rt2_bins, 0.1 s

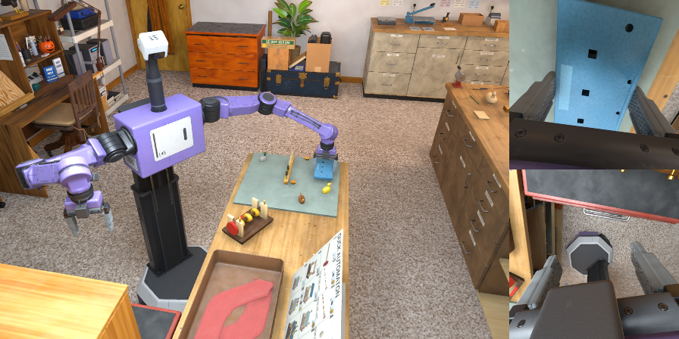R 418 -481 333, 0 0 -100, -57 -82 0, 94. L 452 667 39, 0 0 -100, 83 55 0, 92. Base. Camera 1393 -713 1130, -60 57 -56, 69 72 -1

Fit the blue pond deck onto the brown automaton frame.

0 128 128 128 128 128 128 0 128 127 135 128 128 128 33 128 128 128
